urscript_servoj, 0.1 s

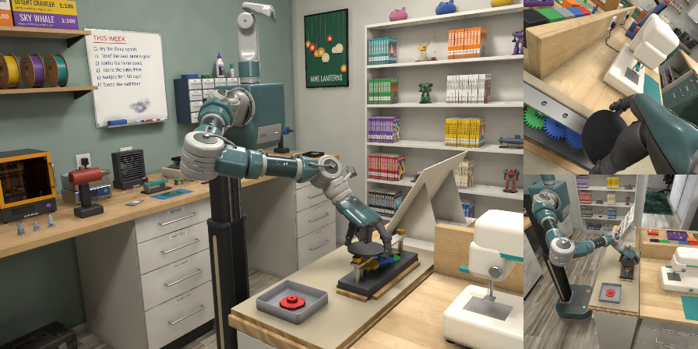R joints 63 58 -85 110 35 -58 74, 548 -179 125, 2 9 -100, 100 -9 1, 96, tips 14 -11 123, 24 102 126, 6 101 126, -10 43 56, -22 42 51. Torso joints 838. Base. Camera 990 -1192 550, -59 78 -20, 80 60 -5
servoj([1.0972, 1.0036, -1.4810, 1.9222, 0.6152, -1.0175, 1.2980])
rq_move(0)
set_thumb([0.014, -0.011, 0.123])
set_index([0.024, 0.102, 0.126])
set_middle([0.006, 0.101, 0.126])
set_ring([-0.010, 0.043, 0.056])
set_little([-0.022, 0.042, 0.051])
set_torso([0.838])
set_base([0.000, 0.000, 0.0000])

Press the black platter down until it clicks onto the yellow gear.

servoj([1.0972, 1.0041, -1.4808, 1.9236, 0.6149, -1.0184, 1.2986])
rq_move(1)
set_thumb([0.014, -0.011, 0.124])
set_index([0.023, 0.100, 0.126])
set_ring([-0.011, 0.043, 0.056])
set_little([-0.021, 0.041, 0.051])
